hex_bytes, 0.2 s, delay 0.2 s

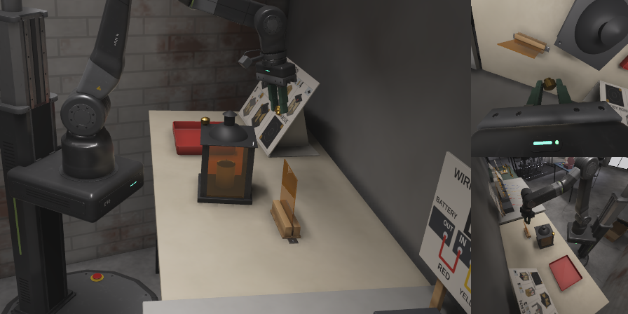R 151 450 1317, 21 98 -2, -56 13 82, 27. Base. Camera 738, 3 42 91, 100 -8 0

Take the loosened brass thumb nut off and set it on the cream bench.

7FB8028017FF8087FFFFF74F70B800
